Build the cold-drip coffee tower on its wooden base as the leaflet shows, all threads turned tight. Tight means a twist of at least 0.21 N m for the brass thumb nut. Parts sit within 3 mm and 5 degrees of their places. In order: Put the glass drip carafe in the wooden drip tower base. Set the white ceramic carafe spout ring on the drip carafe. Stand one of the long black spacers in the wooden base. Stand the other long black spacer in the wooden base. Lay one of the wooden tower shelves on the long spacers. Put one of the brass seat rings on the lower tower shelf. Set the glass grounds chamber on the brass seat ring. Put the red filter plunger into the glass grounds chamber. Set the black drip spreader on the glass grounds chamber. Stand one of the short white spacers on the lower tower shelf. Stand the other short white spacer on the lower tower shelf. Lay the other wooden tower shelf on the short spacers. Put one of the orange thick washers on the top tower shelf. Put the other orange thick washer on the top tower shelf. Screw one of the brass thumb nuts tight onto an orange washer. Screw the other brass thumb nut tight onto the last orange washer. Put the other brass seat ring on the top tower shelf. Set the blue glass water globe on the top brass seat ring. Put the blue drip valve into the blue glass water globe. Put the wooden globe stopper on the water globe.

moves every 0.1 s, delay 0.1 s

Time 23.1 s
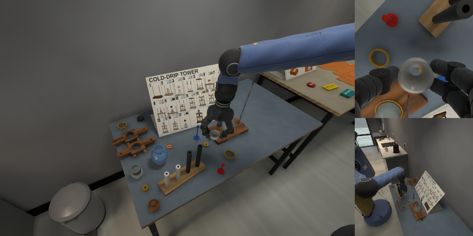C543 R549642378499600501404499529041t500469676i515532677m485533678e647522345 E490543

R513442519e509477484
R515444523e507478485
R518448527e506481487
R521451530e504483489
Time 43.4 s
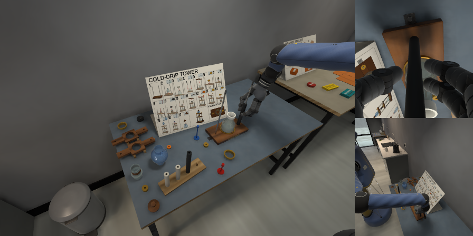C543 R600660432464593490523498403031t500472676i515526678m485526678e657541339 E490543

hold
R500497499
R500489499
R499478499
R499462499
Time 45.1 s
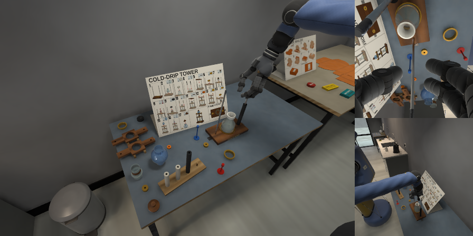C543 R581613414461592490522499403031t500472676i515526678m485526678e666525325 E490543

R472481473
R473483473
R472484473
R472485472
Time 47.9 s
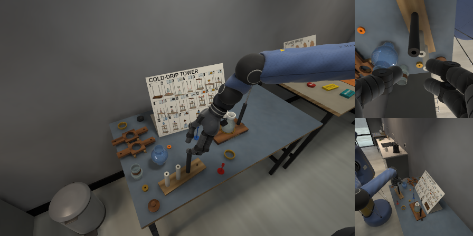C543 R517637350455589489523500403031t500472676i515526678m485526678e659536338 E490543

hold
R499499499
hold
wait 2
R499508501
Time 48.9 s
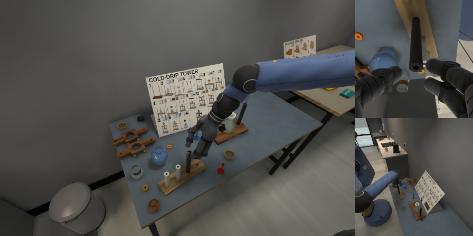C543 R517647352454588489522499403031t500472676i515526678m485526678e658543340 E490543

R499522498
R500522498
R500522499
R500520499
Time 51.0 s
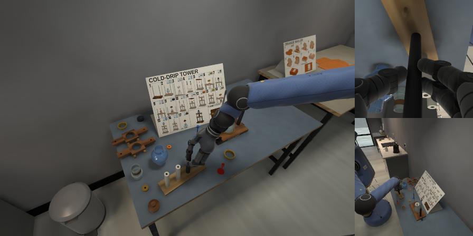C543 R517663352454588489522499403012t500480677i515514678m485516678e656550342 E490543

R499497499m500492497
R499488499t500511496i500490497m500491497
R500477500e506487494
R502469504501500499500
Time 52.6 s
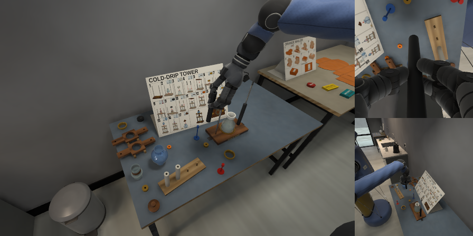C543 R543602389459591489523499403009t500482676i515513678m485515678e663520328 E490543

R525452537
R524457535501500497500
R522462531e484477507
R516474524500500497500e485475504
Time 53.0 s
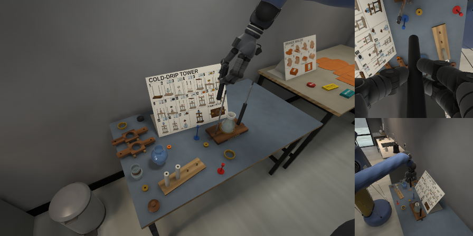C543 R554584405461591490523499403009t500482676i515513678m485515678e658510330 E490543

R511486516500500497500e487477502
R506494508e492486501
hold
hold
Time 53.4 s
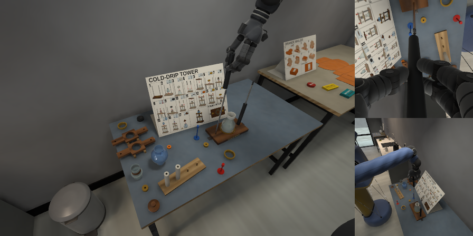C543 R559578411463592489523498403009t500482676i515513678m485515678e654504330 E490543

hold
R502501499500500500500
R504503500498500502500e501500499
R504504500e501498498
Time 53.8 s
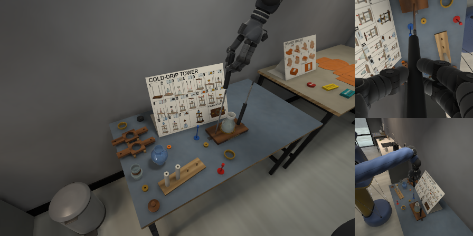C543 R560579411463592489523497403009t500482676i515513678m485515678e654504329 E490543

R503503500499500501500e500498499
R501502499
hold
hold
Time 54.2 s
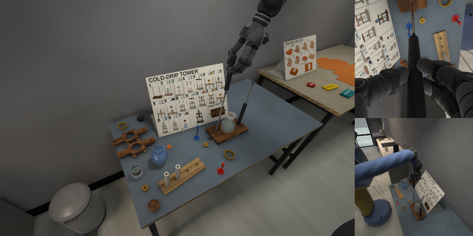C543 R561581411461591487523496403009t500482676i515513678m485515678e654503329 E490543

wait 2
R499499498
R499500498
R499501498
R499502498
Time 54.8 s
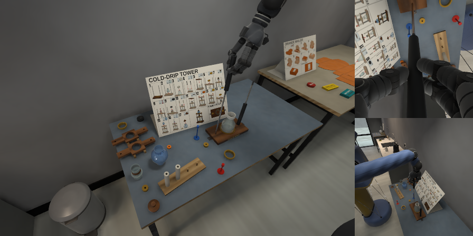C543 R561582411461591487523496403009t500482676i515513678m485515678e655503329 E490543

R499503498
R499502499
hold
hold
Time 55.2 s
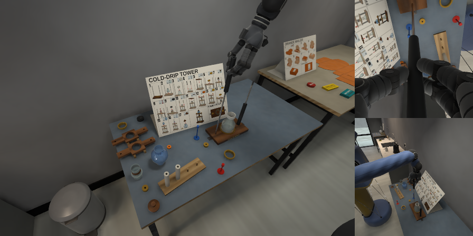C543 R561583411461591487523496403009t500482676i515513678m485515678e655504329 E490543

hold
R498509498
R499521498e503511503
R499534498e504516504
R499541499e505520505
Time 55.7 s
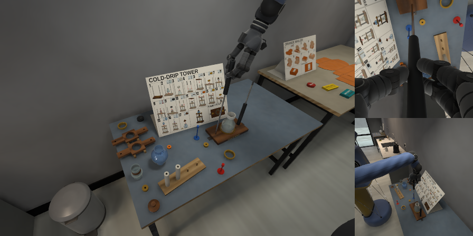C543 R561590411461591487523496403009t500482676i515513678m485515678e656508330 E490543

R499545498e505522505
R500546498e505522505
R500546498e504523506
R499545498e503522506
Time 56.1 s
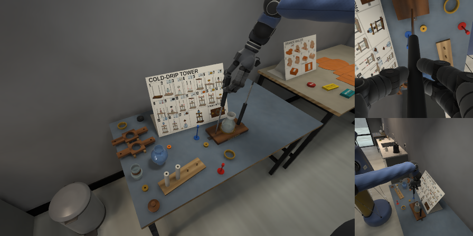C543 R561610411462591487523496403009t500482676i515513678m485515678e657516333 E490543

R499545498e501521507
R499544498e501522507
R499545498e499521508
R500546498e497521509
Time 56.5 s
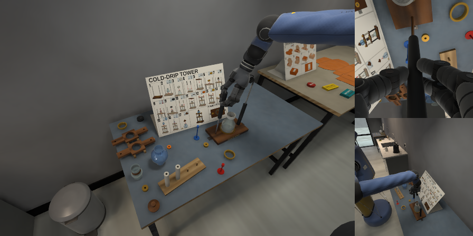C543 R561631411461591487523496403009t500482676i515513678m485515678e657525336 E490543

R500546498e498521508
R499544498
R499539498e500529507
R500532498e501529505
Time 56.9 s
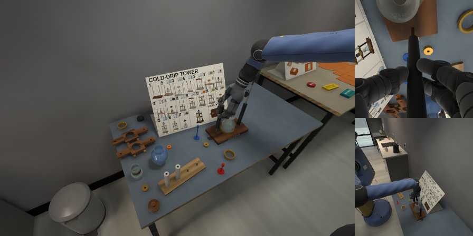C543 R561651411461591487523495403009t500482676i515513678m485515678e656534339 E490543

R500522497
R499513498
R499505498
hold
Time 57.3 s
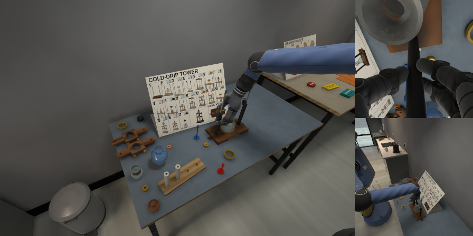C543 R561660411461591487523496403009t500482676i515513678m485515678e656539340 E490543

hold
R499498499
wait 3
Rt500509497i500492497m500494498
R500499498t500504499i500497499m500497499
Rt500499500i500501500m500501500
Rt500498500i500502500m500502500
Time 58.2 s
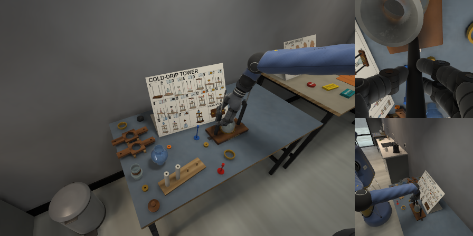C543 R561660411461591487523496403011t500481677i515513678m485515678e656539340 E490543

Rt500497500i500504500m500503500
R499499498t500497500i500505500m500504500
Rt500490500i500514500m500511500
Rt500481500i500520500m500518500
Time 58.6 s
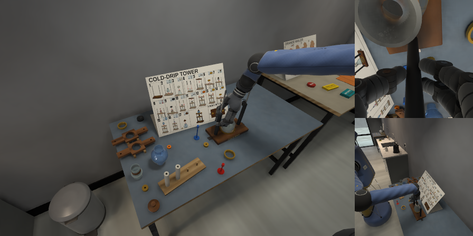C543 R561660411461591487523496403021t500476677i515519678m485520678e656539340 E490543

Rt500476500i500525500m500524500
Rt500475500i500526500m500526500
Rt500485500
hold
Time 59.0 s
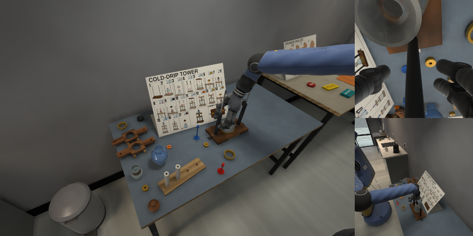C543 R561660411461591487523496403076t500449677i515548679m485548678e656539340 E490543

hold
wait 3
R500497499
R500491499
R499481499
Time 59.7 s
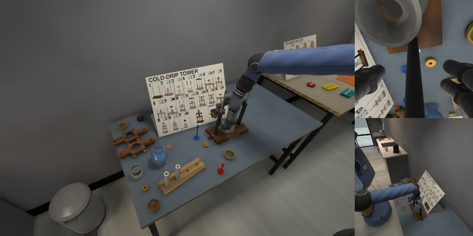C543 R561660411461591487523496403081t500447677i515551678m485551678e657539340 E490543

R498466499
R498451499
R497445499500499499500e500477495
R495446498501498497500e496474498
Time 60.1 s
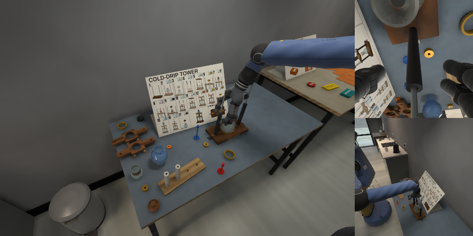C543 R561644411461591488523497403081t500447677i515551678m485551678e658532337 E490543

R488454497502496496500e489475504
R479465495502495495500
R467477493502494494500
R457486491503494494500
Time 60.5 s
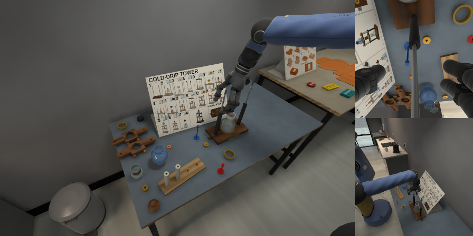C543 R555626410468594489528498404081t500447677i515551678m485551678e652521340 E490543

R447497488503494494500e464488527
R440507486502495494500e458490531
R438515485502496495500e454497533
R439520485503496496500e454504532
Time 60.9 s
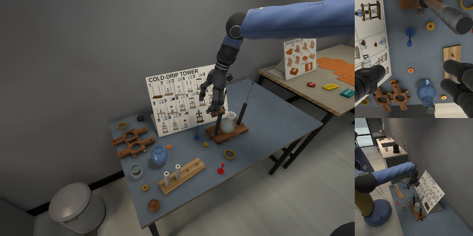C543 R532627405477597490535499407081t500447677i515551678m485551678e634517353 E490543

R440523486503496497500e454506530
R442525486502497497500e452509529
R443527486502497498500e448513528
R443528486502497498500e448515526
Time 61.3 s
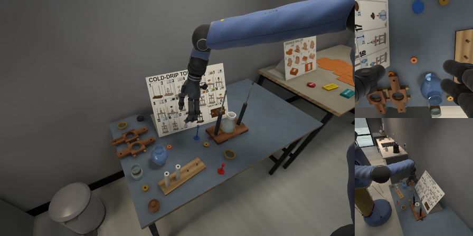C543 R506638399484598492540499409081t500447677i515551678m485551678e612519366 E490543

R443529487502498498500e446516524
R443529487502498498500e445517521
R444529486502498498500e441520519
R444530486502497498500e440520516
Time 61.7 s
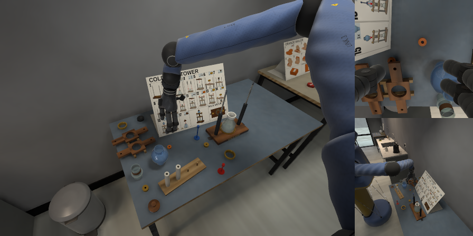C543 R482652393488599494544500410081t500447677i515551678m485551678e586526375 E490543

R444530487502497498500e437521513
R445531487503497497500e436523510
R449531488503496496500e436522506
R454530489503495496500e438520502
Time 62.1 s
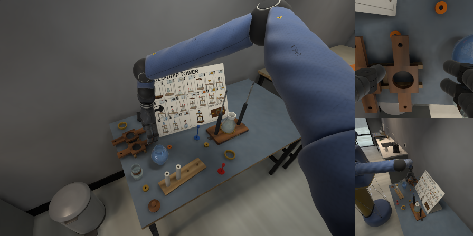C543 R458666388493600496548500412081t500447677i515551678m485551678e558535379 E490543

R465524491504495496500e449516499
R479517494504496496500e460508497
R491509497502497497500e479504498
R497501499501499499500e494505500
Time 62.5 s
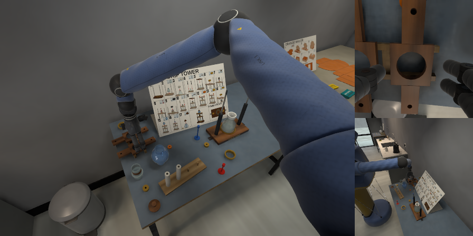C543 R446676385500600499554500416081t500447677i515551678m485551678e541538378 E490543

Re499503500
R500499499
hold
R499499499
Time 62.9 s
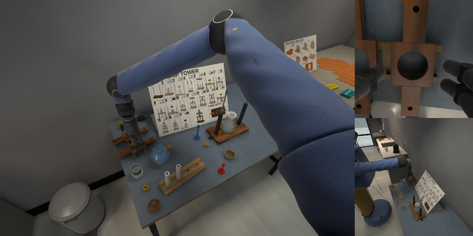C543 R446676385500600500554500416081t500447677i515551678m485551678e540538378 E490543

R499506499
R499514499
R499517499
R499515499
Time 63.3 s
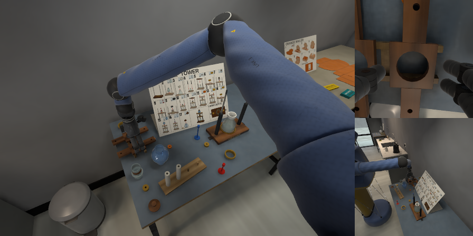C543 R446680385500600500554500416081t500447677i515551678m485551678e539542379 E490543

R500509499
hold
R499499499
hold
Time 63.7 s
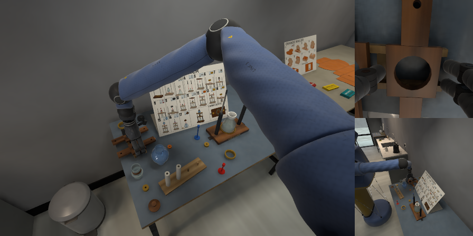C543 R446684385500600500554500416081t500447677i515551678m485551678e539544379 E490543

hold
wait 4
R499499500t500505500i500495500m500495500
hold
Rm500495500
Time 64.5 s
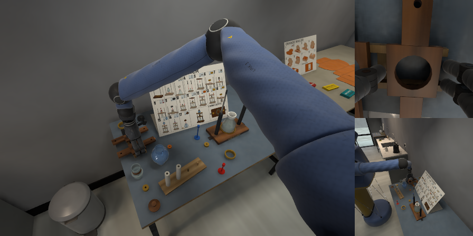C543 R446684386500600500554500416075t500450677i515548678m485548678e539544379 E490543

Rt500505500i500495500m500495500
Rt500501499i500499499m500499500
Rt500507499i500495499m500495500
Rt500512498i500491499m500491499
Rt500515498i500489499m500489499
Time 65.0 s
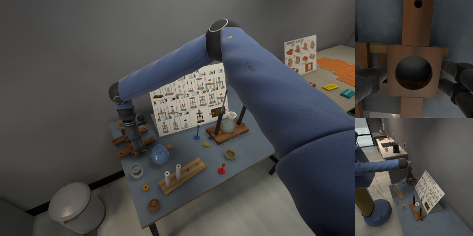C543 R446684386500600500554500416071t500452676i515546678m485546678e539544379 E490543

R500495499
R501486499t500515498i500488499m500488499
R505476500
R515467503
R526461506500501500500
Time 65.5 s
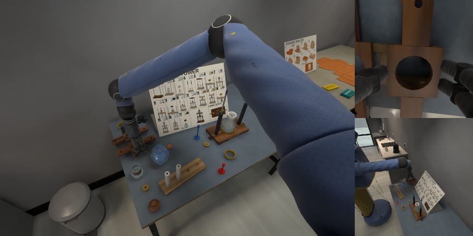C543 R447677386500600500554500416071t500453676i515546678m485546678e544537379 E490543

R536457509e539471499
R541457510500501500500e543470497
R543458511e544469494
R545460511499501499500
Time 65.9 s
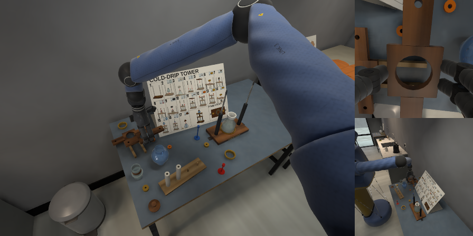C543 R463660390499600501553501415070t500453676i515546678m485546678e563524377 E490543

R546460511
R546461512
R546462512e543477487
R547462512500501499500e542477485
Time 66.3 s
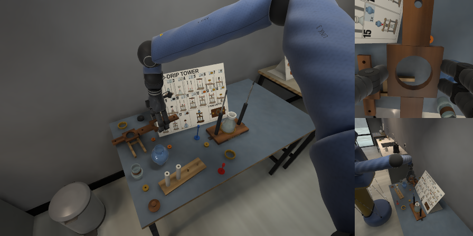C543 R484642396499600500552501415070t500453676i515546678m485546678e584512372 E490543

R547462512e542479483
R547462511e541481482
R547462511e539483481
R547463512499501499500e538484480
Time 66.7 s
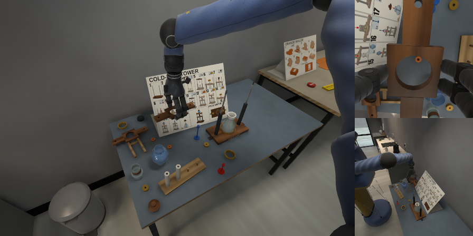C543 R504627401499600501552501414070t500453676i515546678m485546678e603503363 E490543

R547464512e536485479
R547464512e534486478
R548464512500501499500e533488478
R549465513e531489478
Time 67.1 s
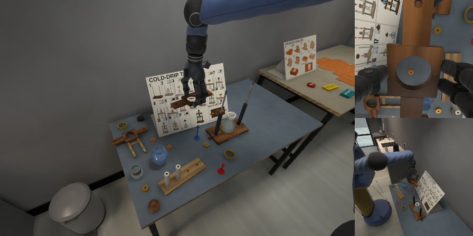C543 R526611407499600500551500414070t500453676i515546678m485546678e619497353 E490543

R550467513e529490478
R550469513e526492479
R551470513500501499500e525494479
R552473512e521490479
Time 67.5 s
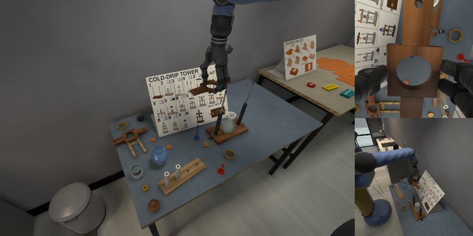C543 R548598413499600500550500414070t500453676i515546678m485546678e632493343 E490543

R552477512500501499500e516484478
R548484512e513489483
R540494510500501499500e512500490
R532505508501502499500e511508496
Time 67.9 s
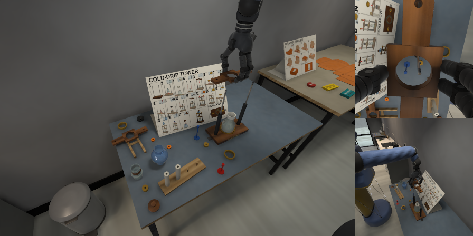C543 R570590419499600500549500413070t500453676i515546678m485546678e639489335 E490543

R524516506
R516521503
R508520501500501499500
R502514499
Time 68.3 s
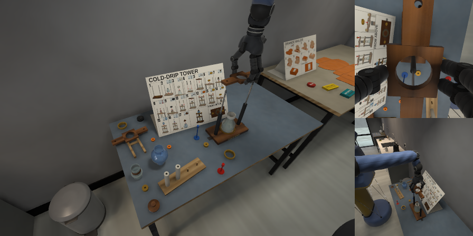C543 R579598421499600500548500412070t500453676i515546678m485546678e643494335 E490543

R499506498
R498500498
hold
hold
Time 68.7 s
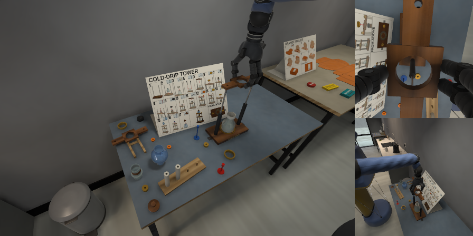C543 R580601421500600500547500412070t500453676i515546678m485546678e643495335 E490543

R499502499
R499505499499500500500
R499506498
R499504498
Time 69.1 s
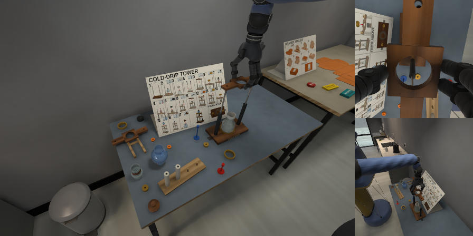C543 R580603421500600499547499412070t500453676i515546678m485546678e643496336 E490543

R499501498
hold
hold
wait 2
R499499498
